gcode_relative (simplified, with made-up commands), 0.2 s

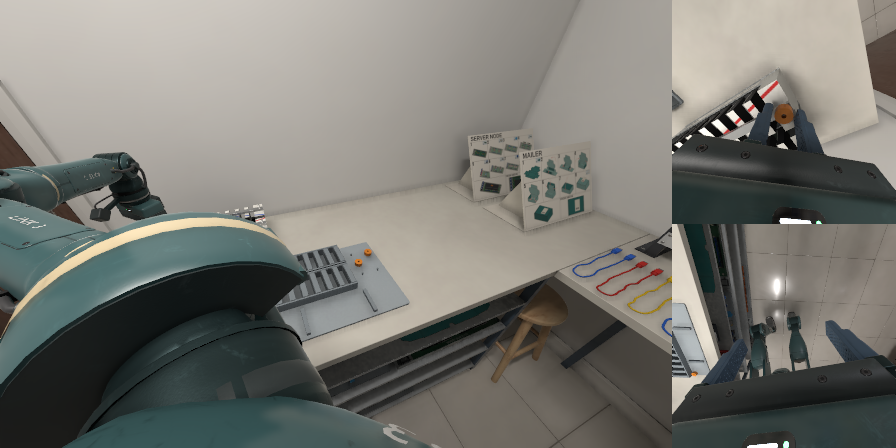R 398 -124 313, 0 0 -100, 0 -100 0, 110. L -36 759 134, 0 0 -100, -53 85 0, 31. Base. Head 54 36. Camera 81 71 537, 48 65 -59, 81 -59 0

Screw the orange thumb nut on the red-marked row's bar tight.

T2 G91 G1 X0.0 Y0.0 Z-0.6 A0.0 B0.0 C0.0 S0.2
